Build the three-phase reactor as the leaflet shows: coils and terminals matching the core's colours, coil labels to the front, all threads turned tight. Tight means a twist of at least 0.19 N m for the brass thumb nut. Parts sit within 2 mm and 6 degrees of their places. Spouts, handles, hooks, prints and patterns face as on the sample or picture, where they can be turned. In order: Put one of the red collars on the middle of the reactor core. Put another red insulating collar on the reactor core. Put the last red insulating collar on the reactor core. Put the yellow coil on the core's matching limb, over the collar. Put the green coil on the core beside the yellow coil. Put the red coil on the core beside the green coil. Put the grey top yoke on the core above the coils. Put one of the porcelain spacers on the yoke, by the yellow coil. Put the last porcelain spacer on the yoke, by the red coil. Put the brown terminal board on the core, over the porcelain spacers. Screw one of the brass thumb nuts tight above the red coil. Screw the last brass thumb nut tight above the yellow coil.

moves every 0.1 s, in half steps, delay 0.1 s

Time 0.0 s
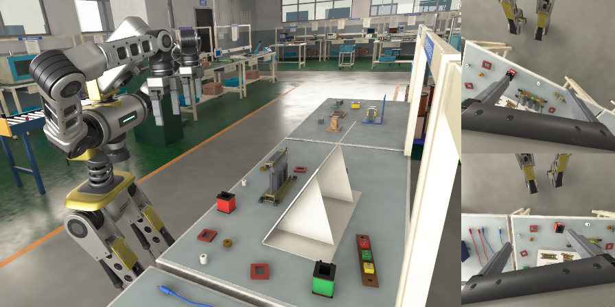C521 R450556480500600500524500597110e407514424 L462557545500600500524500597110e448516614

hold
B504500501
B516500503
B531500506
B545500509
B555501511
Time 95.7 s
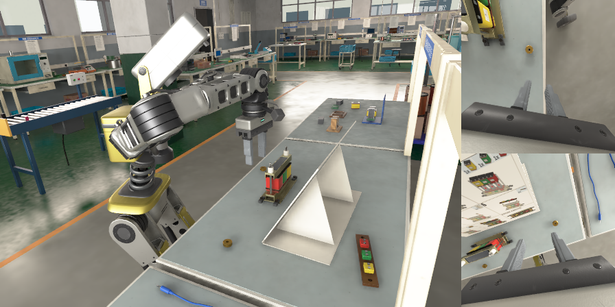C521 R512581451500600500433500426053e459534402 L529604595500600500427500569029e472554639

R480470428500548500500
R484478446500524502500
R492488472
R498496490
hold
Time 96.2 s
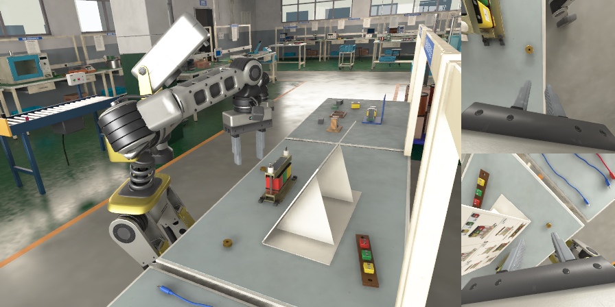C521 R507574435500600501410500456053e448536396 L529604595500600500427500569029e472554639

hold
hold
B500500506
B500500517
B500500531
R502500502 B500500543
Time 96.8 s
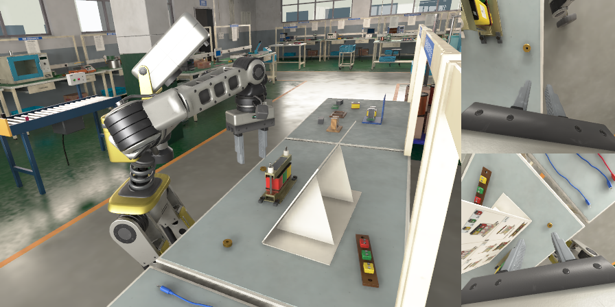C521 R509574437500600500412500453053e451536397 L526604598500600500425500566029e469554640

L498500502 B500500553
R500500502 L498500502500498500500 B500500562
R500500502 B500500569
B500500574
B500500577
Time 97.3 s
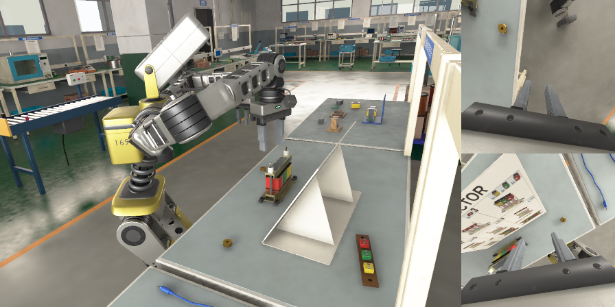C521 R525574459500600500424500435053e475536405 L506604620500600500412500548029e443554647

B500500578
L499500502 B500500577
B500500574
B500500569
B500500561
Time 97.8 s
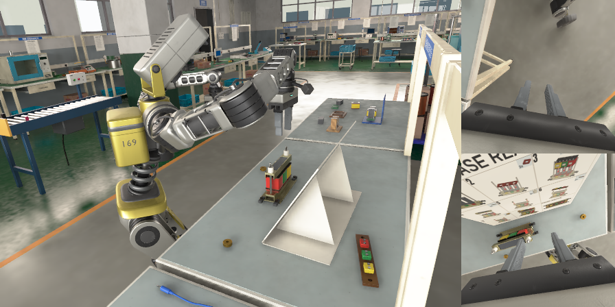C521 R537574490500600500446500416053e505536425 L474604640500600500402500521029e406555648

L501500498 B500500552
B500500542
B500500530
L501500498 B500500517
R500500497 L504500498
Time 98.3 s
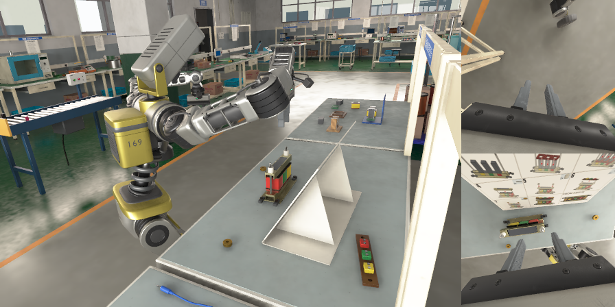C521 R540574509500600500460500408053e520536442 L454604646500600500400500505029e383554643

L503500500500502500500
hold
hold
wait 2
E495500
E474498
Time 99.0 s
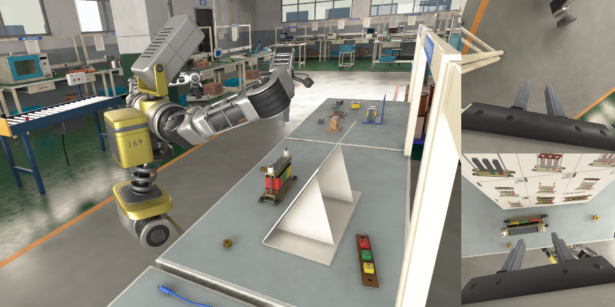C521 R540574509500600500460500408053e521536442 L454604646500600500400500506029e382554643

E442495
E411492
E394491
E397491
E421493
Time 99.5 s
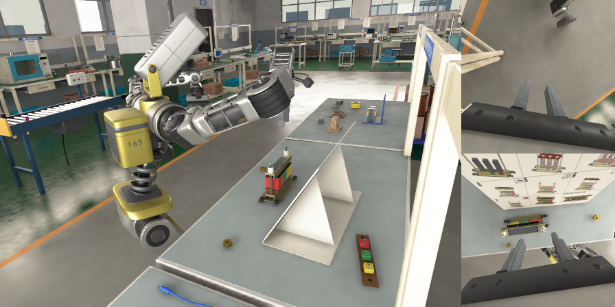C521 R540574509500600500460500408053e521536442 L454604646500600500400500506029e382554643

hold
hold
hold
hold
hold
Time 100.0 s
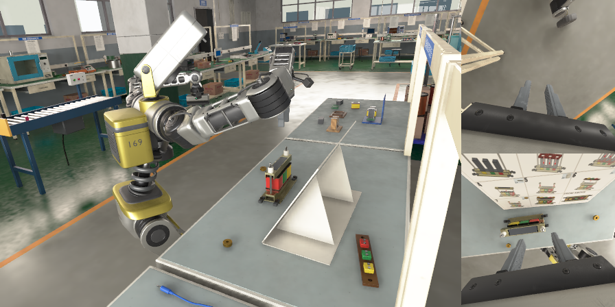C521 R540574509500600500460500408053e521536442 L454604646500600500400500506029e382554643

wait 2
R517494478500504500500
R537488454502510502500
R556484430503524506500
R568484415505538511500
R573486408509548513500
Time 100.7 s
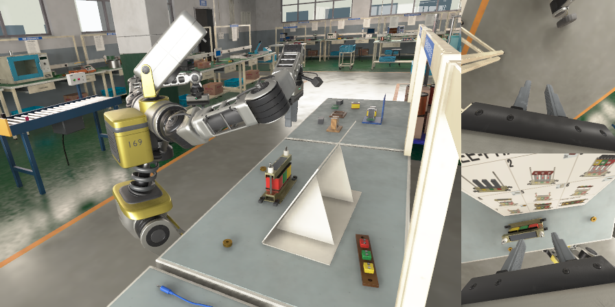C521 R547572501498600501452500412053e519539438 L454604646500600500400500506029e382554643

R575488406511550511500
R575492406511552509500e490510481
R573496406511552509500
R573500406511552509500
R575508404511552507500
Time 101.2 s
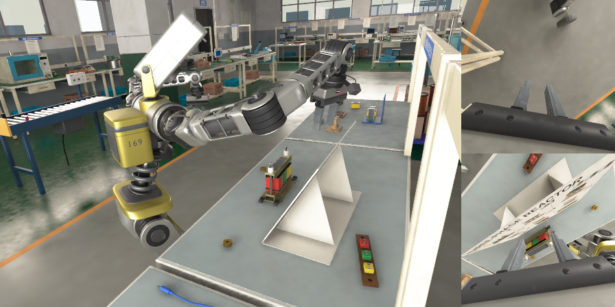C521 R567569476490598514419500442053e517543432 L454604646500600500400500506029e382554643

R571518405513552506500
R565530407514552504500
R554552409514552502500
R544570414514552500500
R529586421514552500500
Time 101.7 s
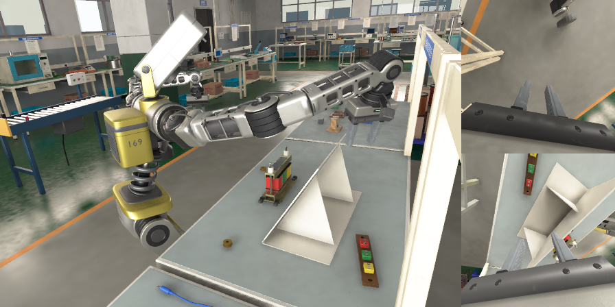C521 R584576451495595531401500486053e518547432 L454604646500600500400500506029e382554643

R516598431514550498500
R502606444510540497500
R493610451506528499500
R487612456504514498500
R483614458
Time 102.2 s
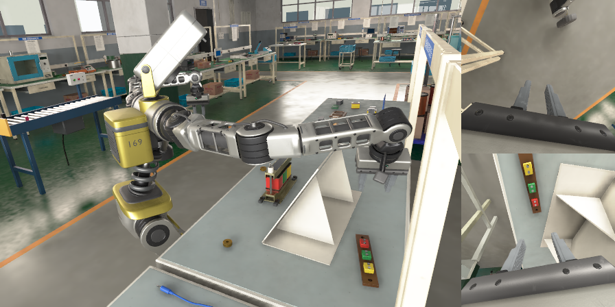C521 R587602434510591540403500525053e510559422 L454604646500600500400500506029e382554643

R482614460
R486612464
R491594473
R494574483
R497550492
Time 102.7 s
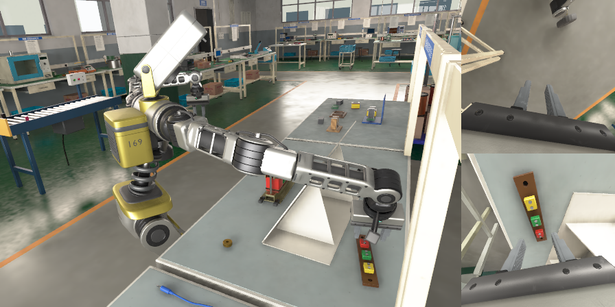C521 R583631424511590541404500527053e509565420 L454604646500600500400500506029e382554643

R498530496
R500516500
R500510502
R500506500
hold
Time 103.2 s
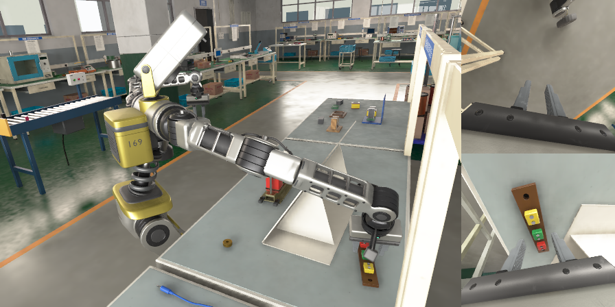C521 R583639423511591541404500527053e511567422 L454604646500600500400500506029e382554643

hold
hold
R500510500500502500500
R500522500
R500530498
R502530500
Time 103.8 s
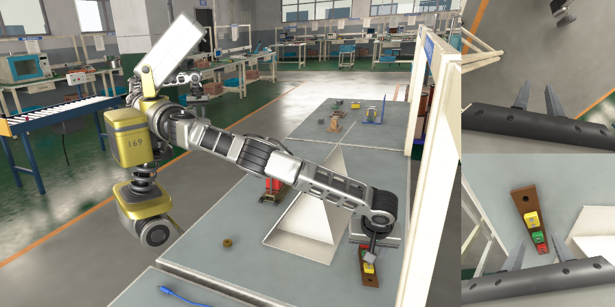C521 R583642423512591541404500527053e512568423 L454604646500600500400500506029e382554643

R500524500
R500516500
R500510500
hold
hold
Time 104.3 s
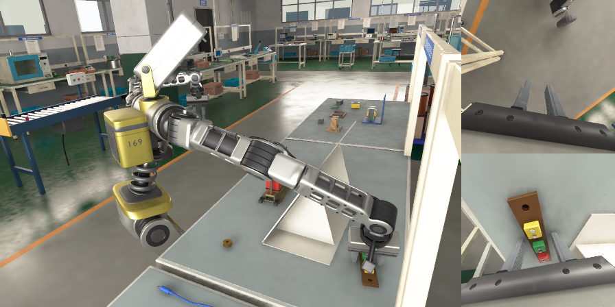C521 R583648423512591541404500527053e514570426 L454604646500600500400500506029e382554643

hold
R500500500500500500473
hold
hold
hold
hold
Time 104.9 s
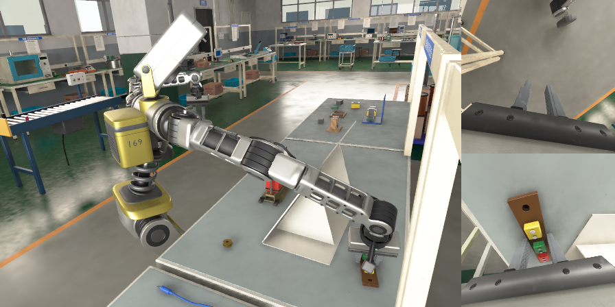C521 R583648423512591541404500527035e514570426 L454604646500600500400500506029e382554643

hold
R500490500
R500478500
R500460500
R500450502
R500454500
R500468500
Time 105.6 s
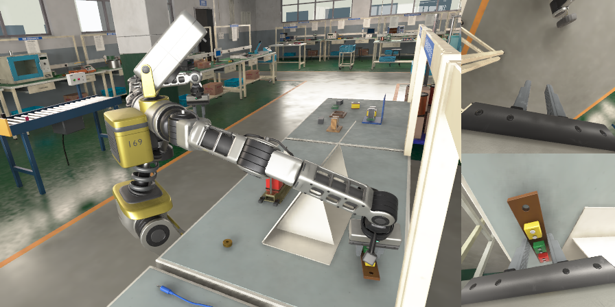C521 R583641423512591541404500527035e512567423 L454604646500600500400500506029e382554643

R500484500
hold
hold
R500470500
R502436502
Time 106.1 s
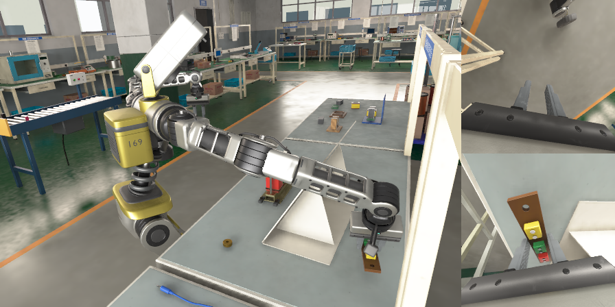C521 R583636423512591541404500527035e510566421 L454604646500600500400500506029e382554643

R503404508
R508388517
R515380526
R518382536
R523386547
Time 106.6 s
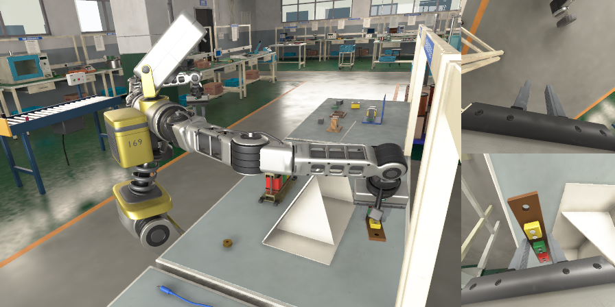C521 R585612426512591541404500528035e508563419 L454604646500600500400500506029e382554643

R524390555e531462532
R519392563e525456531
R508396569
R493406578
R480416586
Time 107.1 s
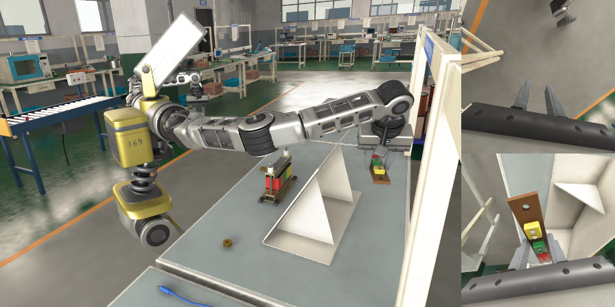C521 R589583441512591540404500528035e514553426 L454604646500600500400500506029e382554643

R461430592
R447446597
R435466599502496500500
R429484599502490500500
R431500593502464502500
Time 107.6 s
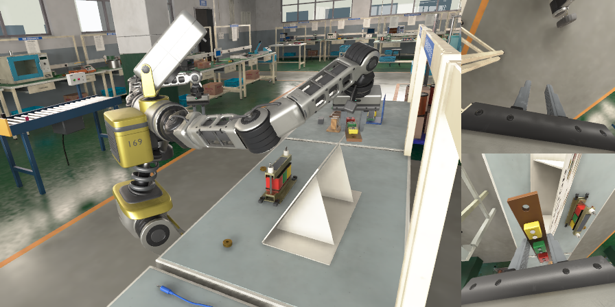C521 R578566465512591540404501527035e512552424 L454604646500600500400500506029e382554643

R438510586502434502500e509486513
R447518577502418502500e517478524
R452520567502414500500e525484531
R457526562500414500500
R461530560500416500500
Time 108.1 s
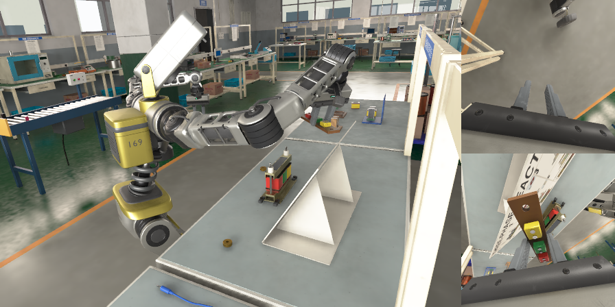C521 R563568487488591540404500471035e515549428 L454604646500600500400500506029e382554643

R463532560500416502500
R465532559502416500500
R470536555502416500500
R470538553500414500500
R474540553500414500500e530490572
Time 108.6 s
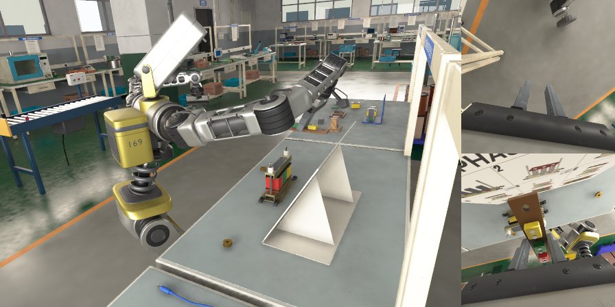C521 R553577503463591520452500412035e525547442 L454604646500600500400500506029e382554643

R476540552502416500500
R478542552502416500500e522488575
R478542552500416500500e513476578
R480542552500416498500e507468581
R482540552502416498500e505478581
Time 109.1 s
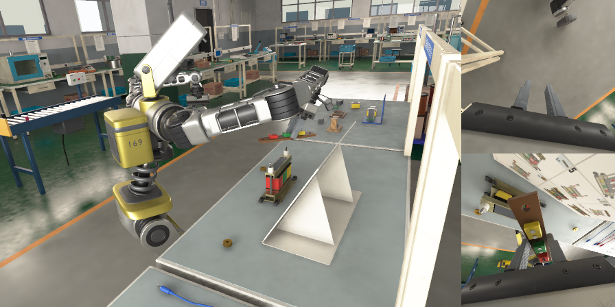C521 R546589517459590487529500404035e531543462 L454604646500600500400500506029e382554643

R484542553502416500500e505496577
R484546555500420500500e506510575
R484548551500440500500e503514563
R487546541500464500500
R493536523502486500500
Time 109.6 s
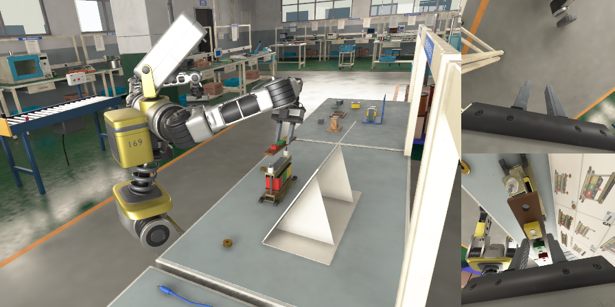C521 R542600531478591464584500446035e532542482 L454604647500600500400500506029e382554643

R497526512502496500500
R500516502
R500510500
R500504500
hold
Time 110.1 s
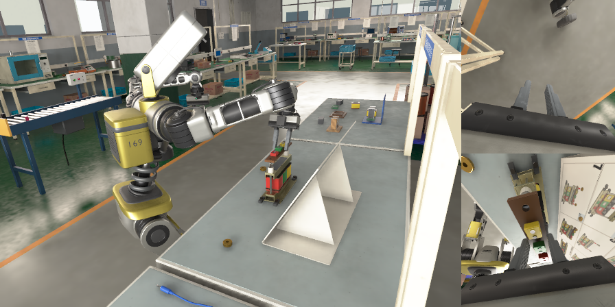C521 R541607534480591463588500452035e533545486 L454604646500600500400500506029e382554643

hold
hold
R500504500
R500508500
R500510500
R500510500
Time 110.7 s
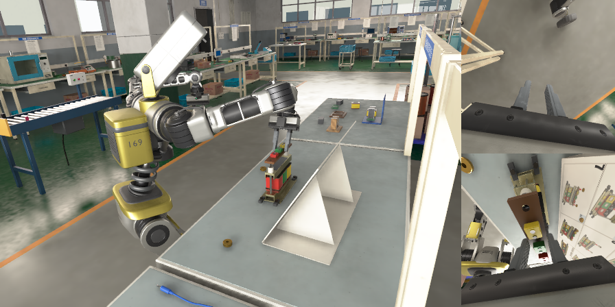C521 R541609534480591463588500452035e533546486 L454604646500600500400500506029e382554643

R500512500
R500512500
R500510500
R500510500
R500510500
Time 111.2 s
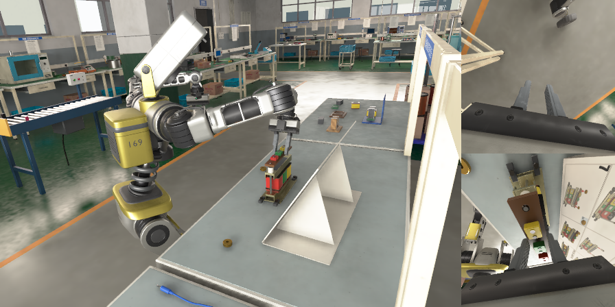C521 R541612534480591463588500452035e533547486 L454604646500600500400500506029e382554643

R500510500
hold
hold
hold
R500502500500500500510
hold
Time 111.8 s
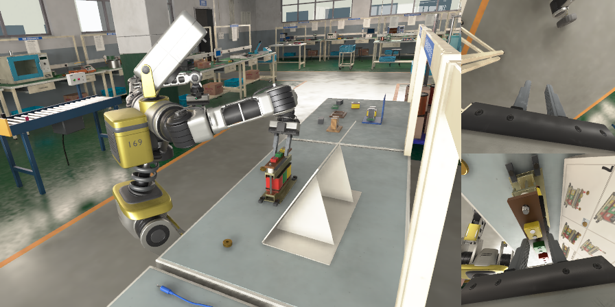C521 R541613534480591463588500452035e533548486 L454604646500600500400500506029e382554643

hold
hold
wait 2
R500478500
R500458500500496500500
R495456491502478498500
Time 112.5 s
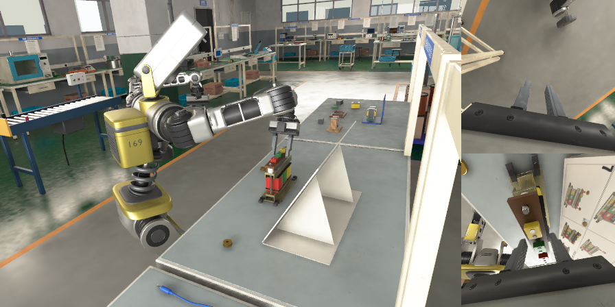C521 R541612534480591463588500452045e533548486 L454604646500600500400500506029e382554643

R490468483506458499500
R488480479508438497500
R488490479510426497500
R488496479510420499500e497486455
R486498478512420503500e495488451
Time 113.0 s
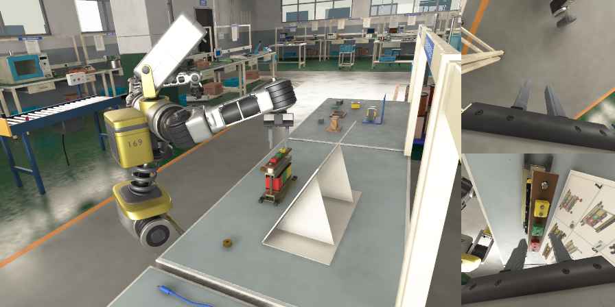C521 R539604530498593464600500493045e532543479 L454604646500600500400500506029e382554643

R486498478511420505500
R486498480509420505500
R484498482509420505500
R482498482509424507500
R482498482505438507500
